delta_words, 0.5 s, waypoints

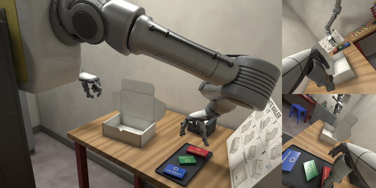R 230 510 856, 0 100 0, -67 0 74, 102, tips 9 -8 133, 25 110 135, 7 110 135, -11 44 71. L -239 433 1142, 32 94 -11, -88 34 33, 12, tips 16 -31 122, 18 -70 124, 7 -47 80, -11 -43 71. Base. Camera 618, 0 34 94, 100 -1 0

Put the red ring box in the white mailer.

R right 30 down 15 away 40 ccw 15t500500501i500500500m500500500r500500500 L right 1 down 1 away 1 tipaway 0 open 1t500500500i500500500m500499500r500500500 B500500500
